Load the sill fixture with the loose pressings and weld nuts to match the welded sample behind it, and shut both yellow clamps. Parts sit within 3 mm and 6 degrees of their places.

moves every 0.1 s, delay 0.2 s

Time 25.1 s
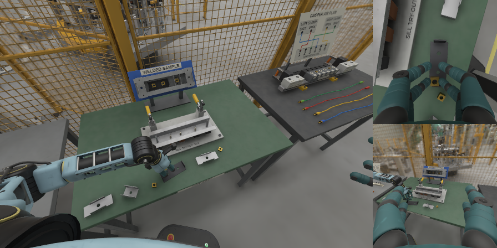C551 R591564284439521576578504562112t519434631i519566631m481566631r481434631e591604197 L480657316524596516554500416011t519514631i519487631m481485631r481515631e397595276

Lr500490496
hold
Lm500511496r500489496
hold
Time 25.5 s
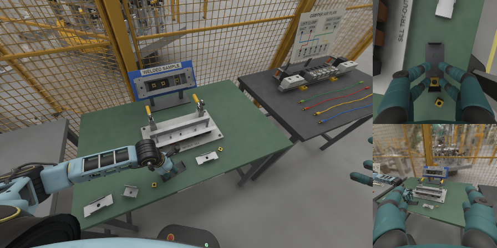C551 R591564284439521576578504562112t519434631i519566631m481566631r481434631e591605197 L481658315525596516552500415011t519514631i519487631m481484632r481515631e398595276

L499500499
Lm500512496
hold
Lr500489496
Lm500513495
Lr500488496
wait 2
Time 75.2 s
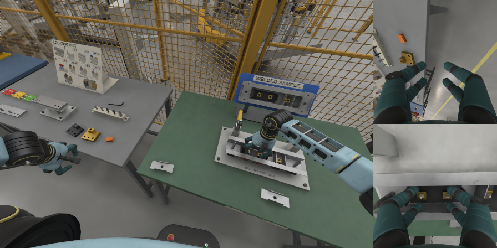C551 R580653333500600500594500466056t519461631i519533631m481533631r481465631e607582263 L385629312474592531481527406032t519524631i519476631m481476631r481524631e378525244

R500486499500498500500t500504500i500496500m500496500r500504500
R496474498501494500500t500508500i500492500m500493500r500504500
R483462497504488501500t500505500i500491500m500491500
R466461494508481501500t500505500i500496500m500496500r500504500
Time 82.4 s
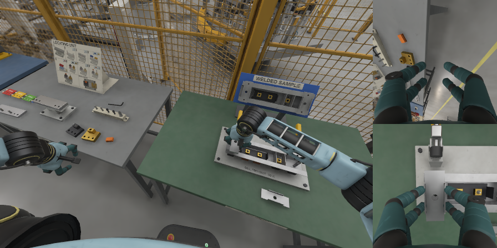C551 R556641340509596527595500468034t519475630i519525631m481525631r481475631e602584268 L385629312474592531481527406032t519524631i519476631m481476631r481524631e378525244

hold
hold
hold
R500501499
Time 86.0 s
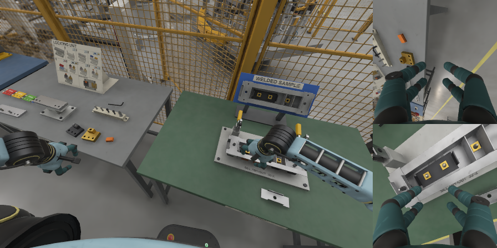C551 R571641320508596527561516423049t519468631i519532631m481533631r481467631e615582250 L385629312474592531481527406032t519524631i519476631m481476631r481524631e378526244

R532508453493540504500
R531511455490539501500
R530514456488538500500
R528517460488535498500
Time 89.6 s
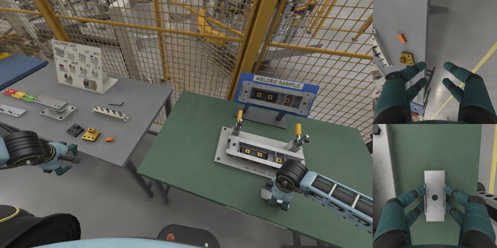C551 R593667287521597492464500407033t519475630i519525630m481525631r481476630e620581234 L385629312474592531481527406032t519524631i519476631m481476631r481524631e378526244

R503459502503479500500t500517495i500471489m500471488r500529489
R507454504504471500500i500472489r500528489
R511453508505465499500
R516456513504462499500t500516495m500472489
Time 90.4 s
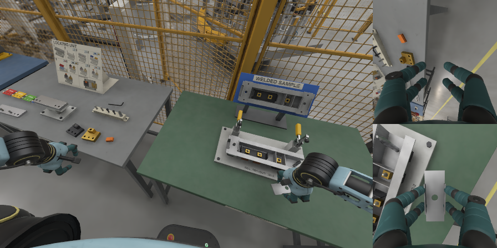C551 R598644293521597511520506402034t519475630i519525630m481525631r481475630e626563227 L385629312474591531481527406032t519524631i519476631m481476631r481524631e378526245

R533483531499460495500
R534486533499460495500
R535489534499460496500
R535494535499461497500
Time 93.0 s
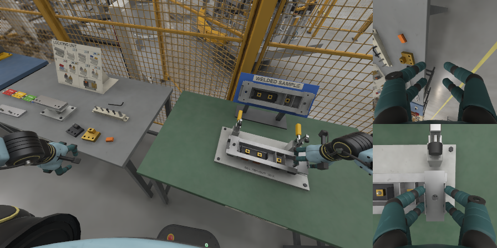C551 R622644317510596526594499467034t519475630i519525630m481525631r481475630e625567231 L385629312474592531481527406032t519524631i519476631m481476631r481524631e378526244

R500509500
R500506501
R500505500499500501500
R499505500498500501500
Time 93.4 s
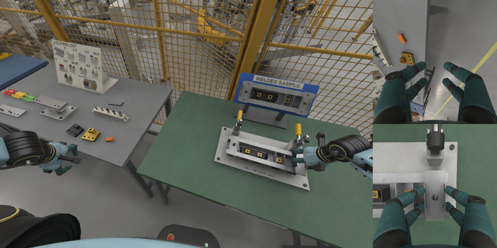C551 R622647318510596526594499467034t519475630i519525630m481525631r481475630e625568231 L385629312474592531481527406032t519524631i519476631m481476631r481524631e378526244

R499504500496500502500
R499503500495500502500
hold
R499501499
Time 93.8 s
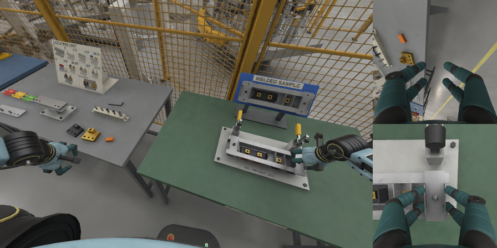C551 R622649318508597523594500467034t519475630i519525630m481525631r481475630e624570233 L385629312474591531481527406032t519524631i519476631m481476631r481524631e378526244

R499500499
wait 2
R499498499t500512497i500479493m500479493r500520493
R499497499t500504499i500493498m500493498r500507498
R499492499t500499500i500501500m500501500r500499500
R499486499t500497500i500503500m500503500r500497500
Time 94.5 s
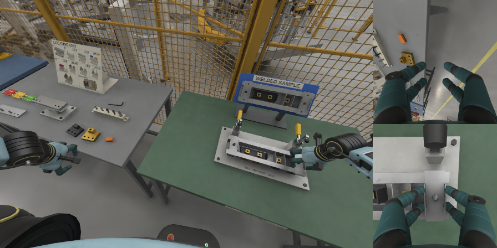C551 R622649318508598521594500467034t519475630i519525630m481525631r481475630e623570234 L385629312474591531481527406032t519524631i519476631m481476631r481524631e378526244

R499477500t500495500i500504500m500504500r500495500
R497470501501500499500
R494463505503500497500i500503500m500503500
R489459511505501496500t500498500r500497500
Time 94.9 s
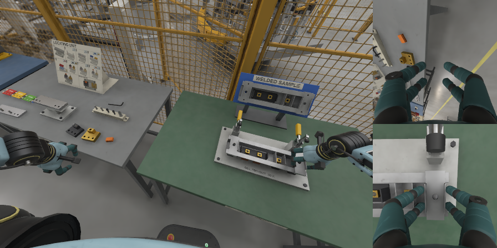C551 R622646318508597521594500467040t519472630i519528631m481529631r481472631e624569233 L385629312474591531481527406032t519524631i519476631m481476631r481524631e378526244

R481457521507501495500t500498500i500502500m500502500
R472460531509501494500t500498501
R463467542511500495500
R456476549512500496500r500499501
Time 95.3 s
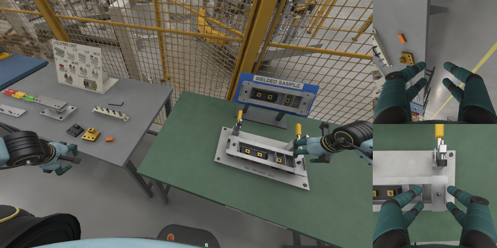C551 R618632323512596526594497466046t519469630i519531631m481531631r481469630e624567235 L385629312474591531481527406032t519524631i519476631m481476631r481524631e378526245

R452486553511499499500
R451493555510498501500
R451497556508498503500
R451499556505498504500
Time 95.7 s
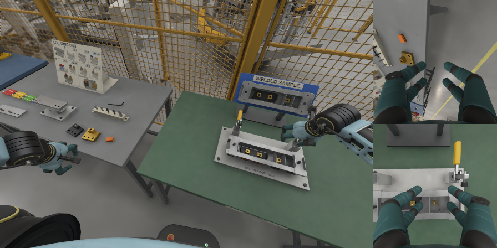C551 R607625336516592536594497466048t519467631i519532631m481532631r481468631e621572243 L385629312474591531481527406032t519524631i519476631m481476631r481524631e378526244

R450500557502498504500
R450502557499498503500
R450506556497499502500
R452511554495500500500
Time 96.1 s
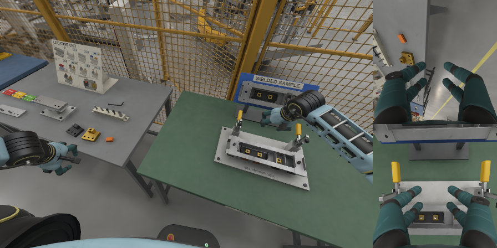C551 R589625357511590541595503468048t519467631i519532631m481532631r481467631e608580264 L385629312474591531481527406032t519524631i519476631m481476631r481524631e378526244

R457519548495501499500
R463526540496501498500
R474533527
R485536515500500498500
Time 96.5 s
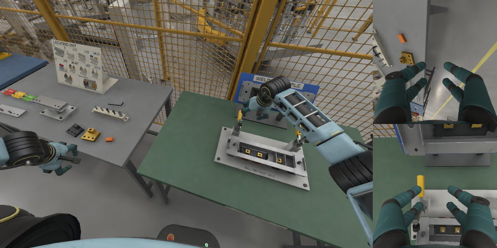C551 R575629374510593536595502468048t519467631i519532631m481532631r481467631e588578282 L385629312474592531481527406032t519524631i519476631m481476631r481524631e378525244

R494534506
R500529501
R502520499
hold
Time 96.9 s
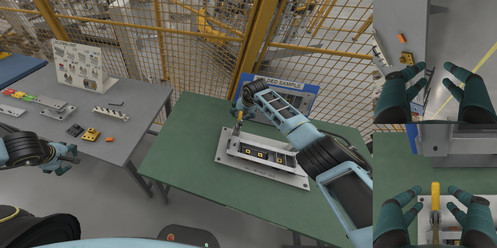C551 R570639379512593534595500467048t519467631i519532631m481532631r481467631e578579286 L385629312474592531481527406032t519524631i519476631m481476631r481524631e378525244

R501505498
R501502498
hold
hold
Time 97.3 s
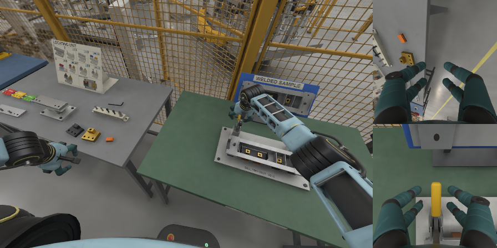C551 R569643379512593535595500468048t519467631i519532631m481532631r481467631e577580286 L385629312474592531481527406032t519524631i519476631m481476631r481524631e378525244

hold
hold
hold
R502499498
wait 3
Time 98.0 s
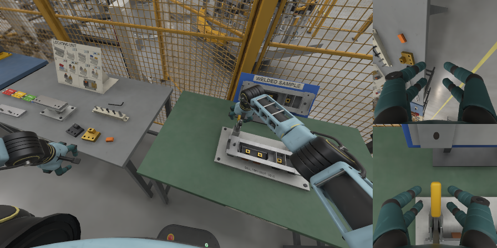C551 R570643379512593535595500468048t519467631i519532631m481532631r481467631e577580286 L385629312474592531481527406032t519524631i519476631m481476631r481524631e378525244

hold
Rt500505500i500495500m500495500r500505499
hold
Rt500505500r500505500
Rt500505500i500496500m500495500r500505500
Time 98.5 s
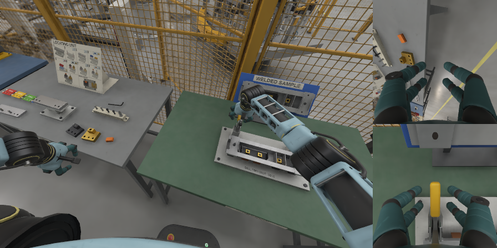C551 R570643379512593535595500467042t519471631i519529631m481529631r481470631e578580286 L385629312474592531481527406032t519524631i519476631m481476631r481524631e378525244

Rt500505500i500496500m500495500r500504500
Rt500505500i500496500r500505500
Rt500505500i500496500m500495500r500505500
Rt500505500i500496500m500496500
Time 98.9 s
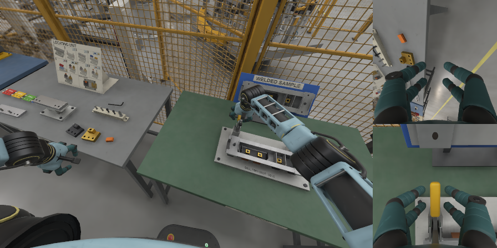C551 R570643379512593535595500467032t519476631i519525631m481524631r481475631e578580286 L385629312474592531481527406032t519524631i519476631m481476631r481524631e378525244

Rt500505500i500496500m500496500r500505500
Rt500505500i500496500m500496500r500505500
Rt500505500i500496500m500496500
Rt500505500m500496500r500504500
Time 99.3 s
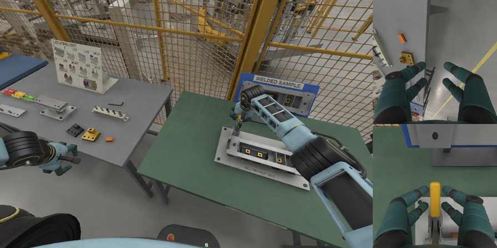C551 R570643379512593535595500467022t519482631i519521631m481520631r481480631e578580286 L385629312474592531481527406032t519524631i519476631m481476631r481524631e378525244

Rt500505500i500496500m500496500r500504500
Rt499500500i500502500m500496500r500504500
Rm500501500r500504500
Rt500499499m500501500r500505500
Rt500512495i500485495m500485494r500514494
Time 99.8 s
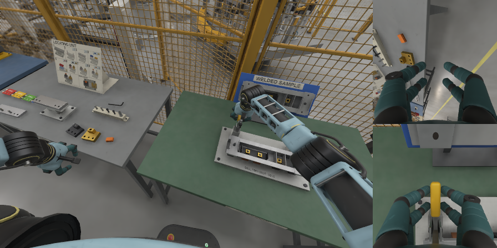C551 R570643379512593535595500468017t518485632i519518631m481517631r481485631e578580286 L385629312474592531481527406032t519524631i519476631m481476631r481524631e378525244

Rt501522490i500469486m500470484r500528484
R501498498501501500500t500528485i500461476m500460474r500538473
R501491496505501498500i500463477
R500483493509501497500
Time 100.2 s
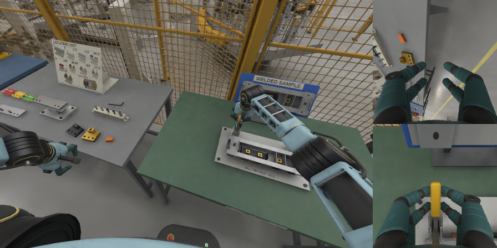C551 R570644379512593535595500468012t518488630i519516630m481515630r481487630e578580285 L385629312474592531481527406032t519524631i519476631m481476631r481524631e378525244

R498473487515500495500
R495464479520500493500
R491461468524500492500
R488464460525500492500
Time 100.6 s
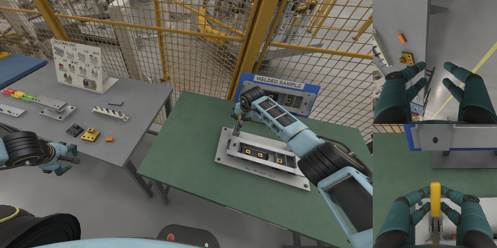C551 R569640377516588544594499467011t518488630i519515630m481515631r481487631e588583278 L385629311474592531481526405032t519524631i519476631m481476631r481524631e378525242

R485471456523500493500e534505469
R483480457520500494500e532479485
R484488463516499496500e526456503
R490494470511500497500e519445513
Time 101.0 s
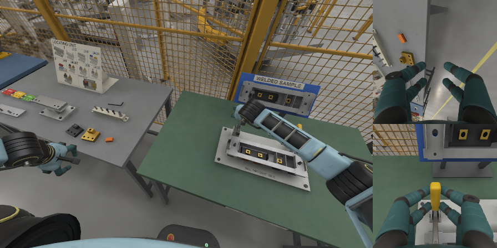C551 R566629368524570567594499467011t519488630i519515630m481515631r481487631e600584268 L385629311474592531481526406032t519524631i519476631m481476631r481524631e378525243

R497498481i500463476m500470480r500526482e510456513
Rm500470478r500522483e504473508
hold
hold
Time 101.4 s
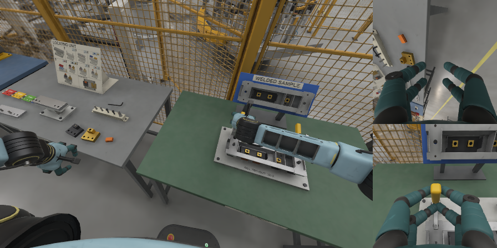C551 R563627361526560576594500467011t518488630i519516630m481508628r481499625e604570273 L385629312474592531481527406032t519524631i519476631m481476631r481524631e378525243

hold
hold
R500497494t500520490i500471484m500476485r500517488
R500495494t500507497i500489496m500491496r500506497
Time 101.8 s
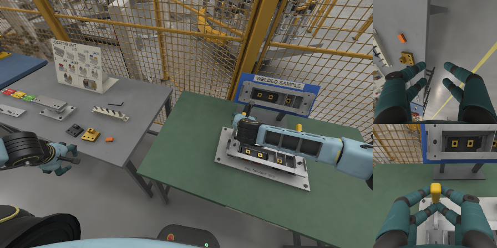C551 R563628360527560575594500467011t518488630i519515630m481508628r481499625e605569272 L385629311474592531481526406032t519524631i519476631m481476631r481524631e378525243

R500490494t500499500i500501500m500501500r500499500
R500484495t500497500i500503500m500503500r500497500
R501474496498500501500t500496500i500505500m500505500r500496500
R504468499495500502500t500486499i500515500m500514501r500482503
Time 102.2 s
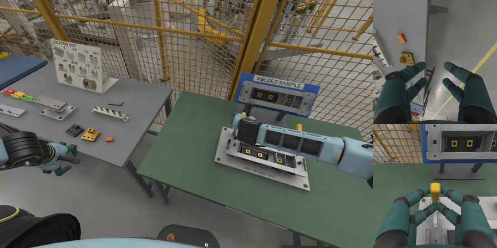C551 R563625360526561575594500467016t518485631i519517630m481510629r481497626e606568272 L385629312474592531481527406032t519524631i519476631m481476631r481524631e378525243

R509459501489499505500t500485500i500512501m500515502r500480505
R517453501484498508500t500490500i500507500r500481504
R534456499479497510500m500508501r500488502
R551465497476497512500t500501500r500493501
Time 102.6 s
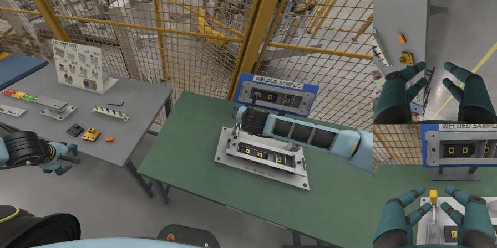C551 R565614360524568569595500467041t518471631i519528631m481524631r481480630e609562272 L385629312474592531481527406032t519524631i519476631m481476631r481524631e378526244

R565484496477498511500r500496501
R572502496480499509500
R574518496486501504500
R574528496492502500500r500499500
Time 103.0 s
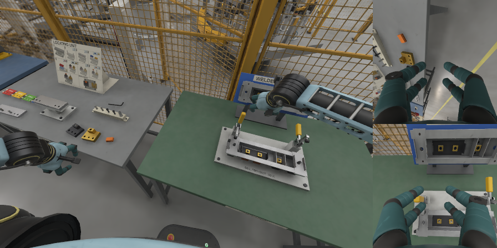C551 R583608359514585550595503469040t518472631i519528631m481527631r481473631e614556266 L385629312474592531481527406032t519524631i519476631m481476631r481524631e378526244

R573533496496503497500e508505487
R573535495497503496500
R573535495494502498500m500501500
R572535495490501501500
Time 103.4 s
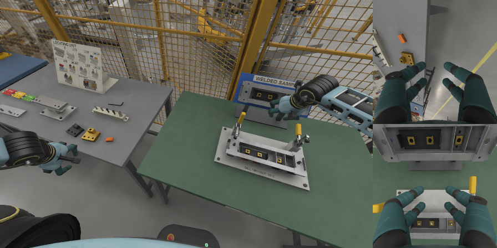C551 R605617358515589543594500467040t518472631i519528631m481527631r481472631e617558261 L385629312474592531481527406032t519524631i519476631m481476631r481524631e378525244

R569534496487500504500
R562534497485500506500
R548535497487500506500
R532536497491500505500
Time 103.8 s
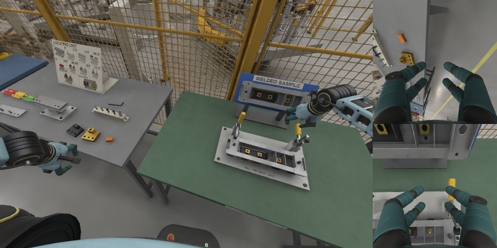C551 R625627357513593533594499467040t518472631i519528631m481528631r481472631e616560263 L385629312474591531481527406032t519524631i519476631m481476631r481524631e378526244

R517534497495500502500
R507529498
R501520498
R500511499
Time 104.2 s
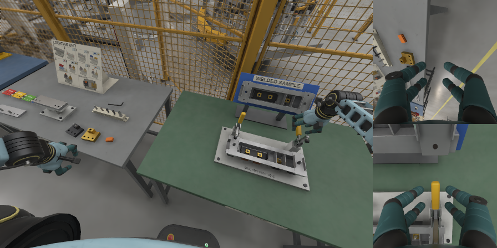C551 R636639356507597523594501467040t518472631i519528631m481528631r481472631e606566272 L385629312474592531481527406032t519524631i519476631m481476631r481524631e378525244

hold
R500501499500500500500
hold
hold
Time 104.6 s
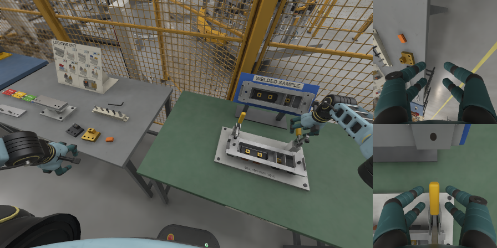C551 R636643356508597523594500467040t518472631i519528631m481528631r481472631e603569275 L385629312474591531481527406032t519524631i519476631m481476631r481524631e378525244

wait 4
R498499499
hold
hold
hold
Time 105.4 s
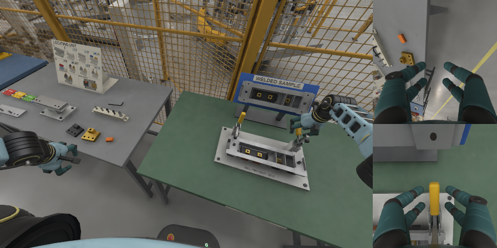C551 R636643356508597523594500467040t518472631i519528631m481528631r481472631e602569276 L385629312474592531481527406032t519524631i519476631m481476631r481524631e378525244

hold
Rt500504500i500496500m500495500r500505500
hold
Rt500504500
Rt500504500i500496500m500496500r500505500
